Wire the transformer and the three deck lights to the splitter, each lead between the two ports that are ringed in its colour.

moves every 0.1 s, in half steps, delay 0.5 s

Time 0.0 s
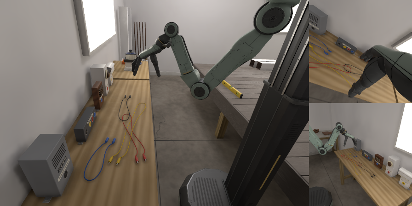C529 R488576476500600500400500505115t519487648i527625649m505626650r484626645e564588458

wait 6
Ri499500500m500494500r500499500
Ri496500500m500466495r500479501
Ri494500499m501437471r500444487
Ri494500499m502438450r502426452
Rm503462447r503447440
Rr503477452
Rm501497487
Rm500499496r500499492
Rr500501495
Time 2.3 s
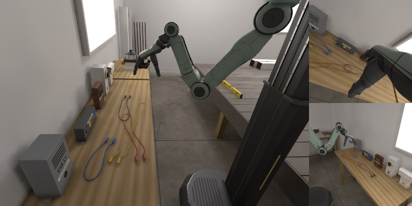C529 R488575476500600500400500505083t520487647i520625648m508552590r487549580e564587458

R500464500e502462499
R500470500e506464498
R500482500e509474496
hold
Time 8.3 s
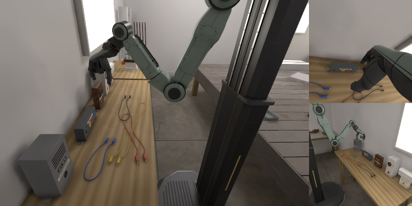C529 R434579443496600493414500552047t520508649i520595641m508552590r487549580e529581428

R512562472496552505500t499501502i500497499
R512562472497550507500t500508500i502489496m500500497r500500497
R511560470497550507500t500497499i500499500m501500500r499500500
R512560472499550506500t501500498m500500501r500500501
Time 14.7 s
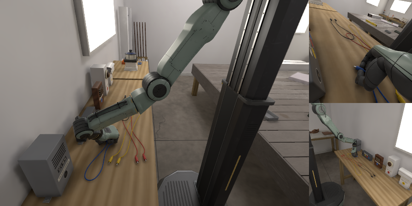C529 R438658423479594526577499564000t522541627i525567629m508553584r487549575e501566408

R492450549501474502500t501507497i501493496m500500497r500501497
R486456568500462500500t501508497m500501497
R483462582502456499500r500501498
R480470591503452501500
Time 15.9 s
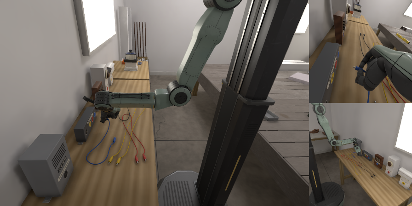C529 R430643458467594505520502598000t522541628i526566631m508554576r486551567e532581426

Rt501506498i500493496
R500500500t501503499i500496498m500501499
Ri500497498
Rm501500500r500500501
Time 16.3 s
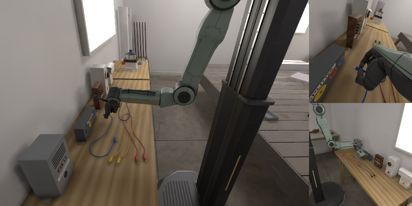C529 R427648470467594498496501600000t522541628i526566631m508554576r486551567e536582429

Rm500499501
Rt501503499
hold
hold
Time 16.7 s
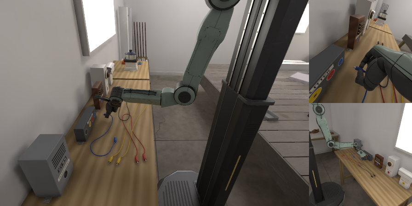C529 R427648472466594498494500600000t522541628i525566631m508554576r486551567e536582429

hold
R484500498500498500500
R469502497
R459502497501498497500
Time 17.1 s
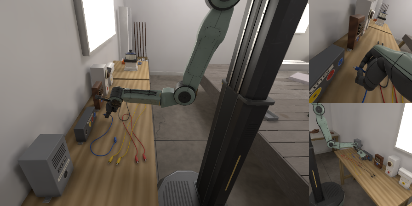C529 R427648472466594498494500600000t523541628i525567631m508553576r486551568e536582429

R459502497501498497500
R464498498
R474498498
R482498498
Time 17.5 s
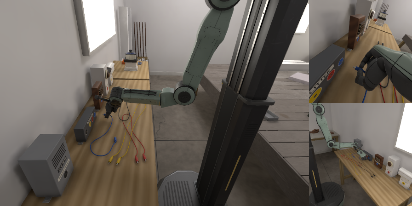C529 R423648471466594497493500600000t523541628i525567630m508553576r486551568e533582430

R487500499
R490500500
R492500498
hold
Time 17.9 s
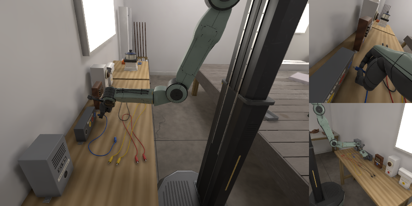C529 R416649471467594497492500600000t523541628i525567630m508553576r486551568e525579431

R494498499t502504498i501495497
Rt501505498i501494497
Rt501506497r500500499
Rt501507497i501493496m500501499
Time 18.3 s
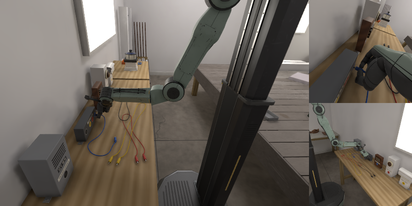C529 R414649471467594497492500600000t523541628i525567630m508553576r486551568e523578431

R497500499t502508497i502492496
hold
Rt502509496i502491495
hold
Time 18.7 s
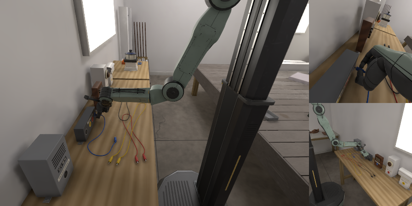C529 R413648471467594497492500600000t523541628i525566630m508553576r486551568e522578431

hold
hold
hold
hold
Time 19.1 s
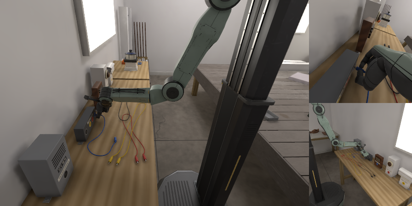C529 R413649471467594497492500600000t523541628i526567631m508554576r486551567e522578431

hold
hold
Rt502516493i502485491m500499502r500500501
R493498497t504524487i505477484r500500502
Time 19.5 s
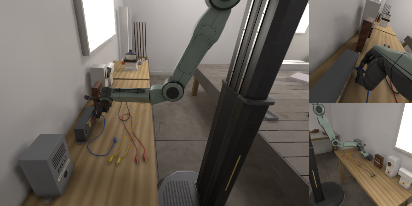C529 R413649471467594497492500600000t523541628i525567631m508554576r486551567e522578431

R488498496t504527484i505474481m500500501r500500501
R487498495t505527483i505473479
R487498495i506473479m500500499r500500499
R484498494
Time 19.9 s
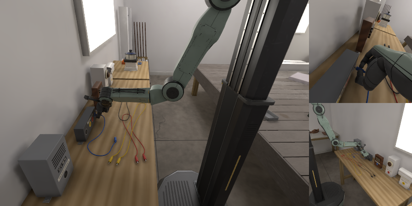C529 R413649471467594497492500600000t523541628i525567631m508554576r486551567e522578431

R479498495
R478496493
R474496491t504527482i506473480
R472494490501498502500
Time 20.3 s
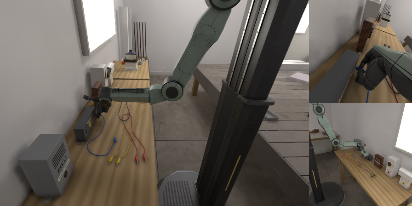C529 R413649470467594497493500600000t522542629i525567631m508554577r486551568e521578431

R470494491
R474498491
R472498490
R472498490
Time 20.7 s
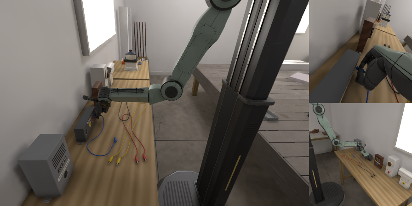C529 R412649470467594497493500600000t522543629i524567631m508554576r486551568e520577431

hold
hold
hold
hold
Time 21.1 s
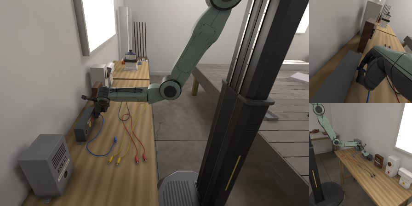C529 R411648470467594498493500600000t520544628i524568632m508554576r486551568e518577431

hold
hold
hold
hold
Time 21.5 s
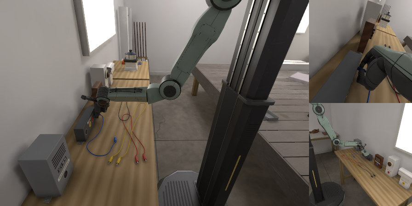C529 R410648470467594498493500600000t519544628i524568632m508554576r486551568e518577431

hold
hold
R487500495
R500502500
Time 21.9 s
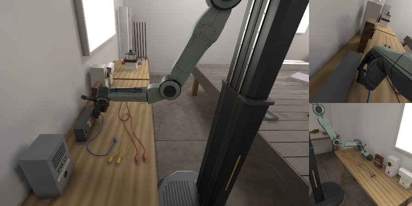C529 R410648470467594498493500600000t519544628i524568632m508554576r486551568e518577431

R506504501
R506502501
R504502499
R504502499
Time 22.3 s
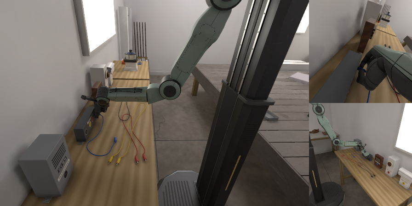C529 R411648470467594498493500600000t519544628i524568632m508554576r486551568e519577431

hold
hold
hold
hold
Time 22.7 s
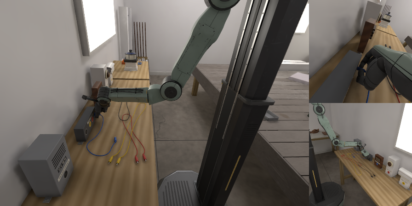C529 R411648470466594497492500600000t520544628i525567632m508554576r486551568e520578431

R502502499t503514492i503485491
R500502500t500501500i500499500
R500502500t500499500i501500500
R502500499i500501500
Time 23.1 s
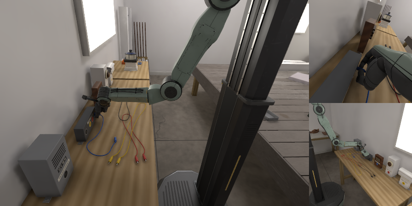C529 R411648470466594497492500600000t521544628i525567632m508554576r486551568e520578431

R510492500t500499500i500501500
R520480501t500499500i500501500
R536472502t500495500i499505500m500500501r500500501
R548474503499500503500t501492500i499509499m500499506r500498505
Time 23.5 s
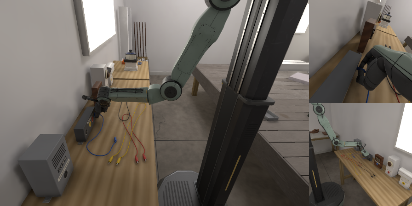C529 R411648470467594498492500600000t520543629i524567632m508554576r486551568e520577431

R548480503m500500507r500499506
R538486503t501497500m500500507r500499506
R518492502t501500500i500502499m500500507r500499506
Ri500500499m500499506r500499506
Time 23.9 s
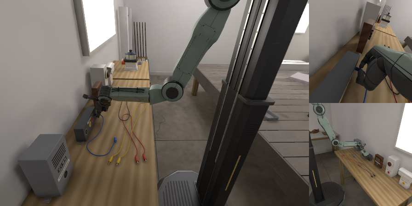C529 R414645470467594498492500600001t520542629i525569632m508554576r486551568e525579430

R500502500r500499504
Rm500500502
Rr500500501
hold
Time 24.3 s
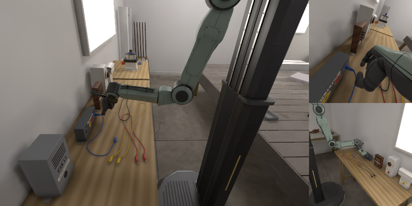C529 R423641471465594497492500600012t521535629i524577631m508553584r486550574e534582429

hold
hold
hold
hold
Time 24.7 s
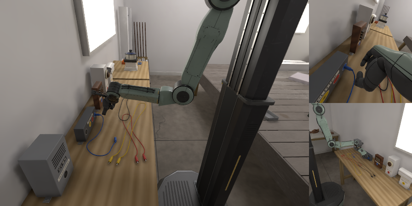C529 R423641471466594497492500600011t522535628i524578630m508552589r486549579e534582429

hold
hold
hold
hold
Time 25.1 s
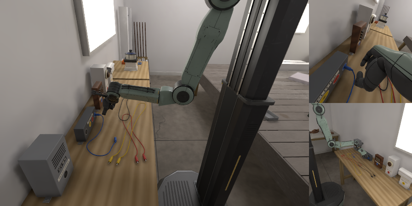C529 R423641471466594497492500600011t522535628i524578630m508552589r486549580e534582429

hold
hold
hold
hold
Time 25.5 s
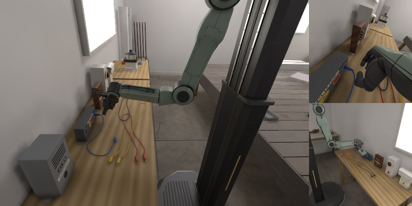C529 R423641471466594497492500600011t522535628i524578630m508552589r486549580e534582429

hold
hold
hold
hold
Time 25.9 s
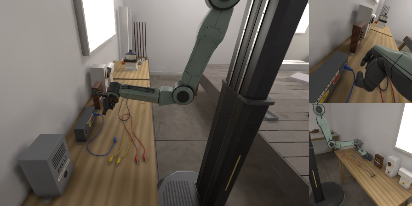C529 R423641471466594497492500600011t522535628i524578630m508552589r486549580e534582429

hold
hold
hold
hold
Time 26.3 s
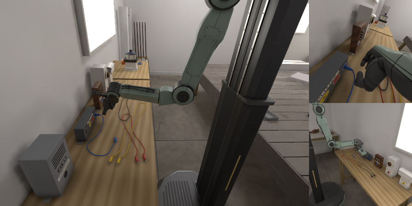C529 R423641471466594497492500600011t522535628i524578630m508552589r486549580e534582429

hold
hold
hold
hold
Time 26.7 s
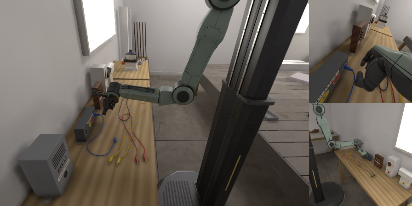C529 R423641471466594497492500600011t522535628i524578630m508552589r486549580e534582429

hold
hold
hold
hold
